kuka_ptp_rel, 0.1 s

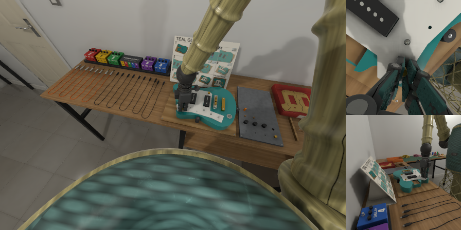R joints 143 -7 25 122 -24 -23 123, 566 5 79, 0 0 -100, -97 -22 0, 8. Torso joints 649. Base. Head 7 55. Camera 122 9 637, 57 7 -82, 12 -99 0

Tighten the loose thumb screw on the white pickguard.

PTP_REL {A1 -0.04, A2 0.15, A3 0.00, A4 0.04, A5 0.06, A6 0.12, A7 -0.01}
GRIP(0.5)
